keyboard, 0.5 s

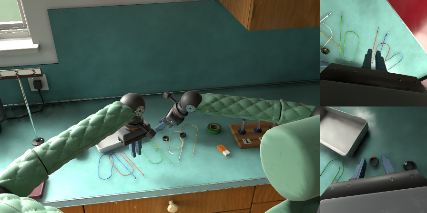R -14 871 1144, -62 74 24, 37 0 93, 44. L -103 812 900, 0 100 0, -82 0 -58, 12. Camera 889, -1 56 83, 100 2 0

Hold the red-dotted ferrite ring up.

R> a1 x26
